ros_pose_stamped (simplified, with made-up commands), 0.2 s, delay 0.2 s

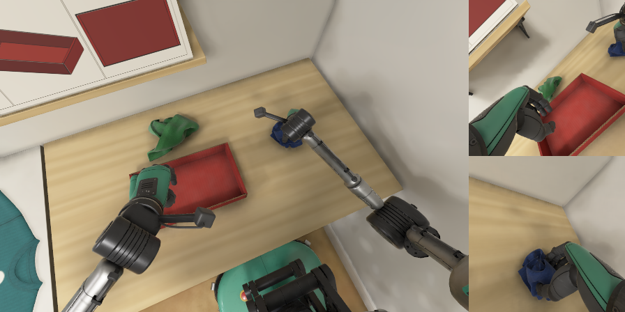R 558 -197 25, -6 2 -100, 69 -72 -6, 40, tips 15 19 125, 21 73 126, 4 74 126, -13 74 122, -28 78 109. L 467 192 178, 7 -2 -100, -97 21 -8, 18, tips 15 -30 124, 21 -63 125, 4 -63 125, -13 -64 122, -28 -66 109. Base. Camera 300 103 676, 35 -14 -93, -38 -93 0
right_pose: {position: {x: 0.5584, y: -0.1970, z: 0.0248}, orientation: {x: -0.927, y: -0.375, z: 0.024, w: 0.022}}
right_gripper: {position: 0.0397}
right_thumb: {thumb_x: 0.0147, thumb_y: 0.0187, thumb_z: 0.1249}
right_index: {index_x: 0.0211, index_y: 0.0728, index_z: 0.1257}
right_middle: {middle_x: 0.0038, middle_y: 0.0740, middle_z: 0.1256}
right_ring: {ring_x: -0.0125, ring_y: 0.0743, ring_z: 0.1218}
right_little: {little_x: -0.0277, little_y: 0.0785, little_z: 0.1094}
left_pose: {position: {x: 0.4668, y: 0.1916, z: 0.1783}, orientation: {x: -0.627, y: 0.778, z: -0.030, w: 0.024}}
left_gripper: {position: 0.0182}
left_thumb: {thumb_x: 0.0149, thumb_y: -0.0302, thumb_z: 0.1242}
left_index: {index_x: 0.0211, index_y: -0.0635, index_z: 0.1254}
left_middle: {middle_x: 0.0039, middle_y: -0.0633, middle_z: 0.1252}
left_ring: {ring_x: -0.0128, ring_y: -0.0639, ring_z: 0.1216}
left_little: {little_x: -0.0277, little_y: -0.0659, little_z: 0.1091}
base: {forward: 0.0000, left: 0.0000, turn_left: 0.000}

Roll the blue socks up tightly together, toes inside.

right_pose: {position: {x: 0.5629, y: -0.2020, z: 0.0246}, orientation: {x: -0.926, y: -0.375, z: 0.024, w: 0.028}}
right_gripper: {position: 0.0268}
right_thumb: {thumb_x: 0.0155, thumb_y: 0.0282, thumb_z: 0.1229}
right_index: {index_x: 0.0211, index_y: 0.0653, index_z: 0.1246}
right_middle: {middle_x: 0.0038, middle_y: 0.0691, middle_z: 0.1246}
right_ring: {ring_x: -0.0125, ring_y: 0.0651, ring_z: 0.1218}
right_little: {little_x: -0.0276, little_y: 0.0668, little_z: 0.1094}
left_pose: {position: {x: 0.4669, y: 0.1916, z: 0.1783}, orientation: {x: -0.627, y: 0.778, z: -0.030, w: 0.024}}
left_gripper: {position: 0.0181}
left_thumb: {thumb_x: 0.0155, thumb_y: -0.0301, thumb_z: 0.1242}
left_middle: {middle_x: 0.0045, middle_y: -0.0639, middle_z: 0.1248}
left_ring: {ring_x: -0.0128, ring_y: -0.0633, ring_z: 0.1213}
left_little: {little_x: -0.0276, little_y: -0.0663, little_z: 0.1095}
base: {forward: 0.0000, left: -0.0001, turn_left: 0.000}
